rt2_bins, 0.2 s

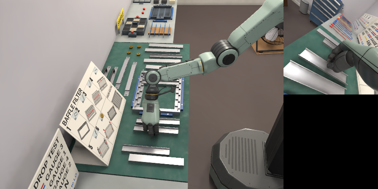R 614 390 21, 0 0 -100, -11 99 0, 0, tips 19 48 148, 30 65 150, 8 65 149, -13 49 73. Base. Camera 414 1144 976, 23 -70 -67, -96 -26 -6

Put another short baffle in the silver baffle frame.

0 128 127 139 128 128 128 255 128 128 128 128 128 128 128 128 128 128 129 126 128 128 128
